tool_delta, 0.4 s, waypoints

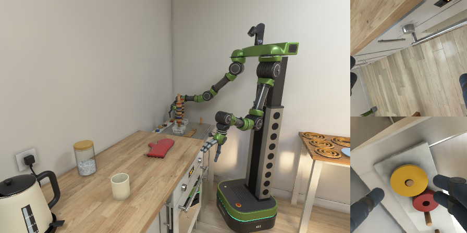R -34 612 2088, -13 98 -15, 75 0 -66, 62, tips 0 -40 145, 12 39 147, -12 39 146. L 203 531 1002, -54 74 -40, 59 68 44, 126, tips 0 75 145, 12 -74 147, -12 -74 147. Base. Camera 1513, 0 28 96, 100 1 0

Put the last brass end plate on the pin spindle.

R504500522500500500501t500500500i500500500m500500500 L500500500 B500500500
